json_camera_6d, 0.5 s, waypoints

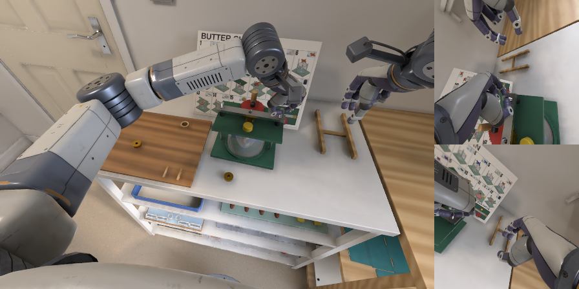R 317 -79 452, 0 64 77, 28 -74 61, 36, tips 15 22 124, 23 72 126, 6 72 125, -10 41 66, -21 39 59. L 178 -86 536, -4 54 84, -93 28 -23, 0, tips 18 -36 105, 19 -56 107, 6 -45 65, -10 -42 58, -22 -41 53. Base. Head 12 51. Camera 532, 0 -64 -77
{"right": {"position": [0.317, -0.079, 0.452], "rotation": [-0.959, -0.221, 0.179, 0.285, -0.740, 0.610], "gripper": 0.036, "thumb": [0.015, 0.022, 0.124], "index": [0.023, 0.072, 0.126], "middle": [0.006, 0.072, 0.125], "ring": [-0.010, 0.041, 0.066], "little": [-0.021, 0.039, 0.059]}, "left": {"position": [0.178, -0.086, 0.536], "rotation": [0.356, 0.795, -0.492, -0.933, 0.279, -0.226], "gripper": 0.000, "thumb": [0.018, -0.036, 0.105], "index": [0.019, -0.056, 0.107], "middle": [0.006, -0.045, 0.065], "ring": [-0.010, -0.042, 0.058], "little": [-0.022, -0.041, 0.053]}, "base": [0.000, 0.000, 0.000], "head": [0.208, 0.882]}

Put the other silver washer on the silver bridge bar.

{"right": {"position": [0.317, -0.079, 0.452], "rotation": [-0.959, -0.221, 0.180, 0.285, -0.740, 0.610], "gripper": 0.036, "thumb": [0.015, 0.022, 0.124], "index": [0.023, 0.072, 0.125], "middle": [0.006, 0.072, 0.125], "ring": [-0.010, 0.041, 0.066], "little": [-0.021, 0.039, 0.059]}, "left": {"position": [0.177, -0.077, 0.547], "rotation": [0.356, 0.794, -0.492, -0.934, 0.278, -0.226], "gripper": 0.000, "thumb": [0.018, -0.036, 0.104], "index": [0.019, -0.056, 0.106], "middle": [0.006, -0.044, 0.065], "ring": [-0.009, -0.042, 0.058], "little": [-0.022, -0.041, 0.052]}, "base": [0.000, 0.000, 0.000], "head": [0.208, 0.882]}
